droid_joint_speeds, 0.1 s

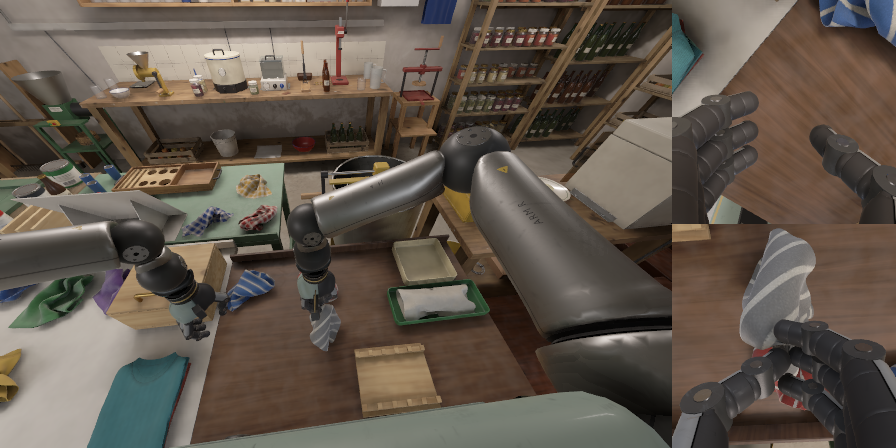R joints 96 8 -112 108 -69 0 99, 412 9 172, 0 -1 -100, -1 100 -1, 0, tips 0 -5 143, 23 3 144, 0 11 148, -23 1 144. L joints 101 60 -122 125 -69 -7 -78, 396 297 167, -1 0 -100, 64 -77 -1, 38, tips 0 28 145, 23 -27 147, 0 -27 147, -23 -27 147. Torso joints 847. Base. Camera 135 -7 774, 68 -8 -73, -11 -99 0

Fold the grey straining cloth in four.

[0.03, 0.02, 0.03, 0.05, -0.03, 0.02, 0.04, 1.00, 0.000, 0.000, 0.000, 0.000, 0.000, 0.000, 0.000, 0.000, 0.000, 0.000, 0.000, 0.000, -0.02, 0.13, 0.05, -0.04, 0.11, 0.18, -0.04, 0.65, 0.000, 0.029, 0.000, 0.000, -0.029, 0.000, 0.000, -0.029, 0.000, 0.000, -0.030, 0.000, 0.000, 0.000, 0.000, 0.00]
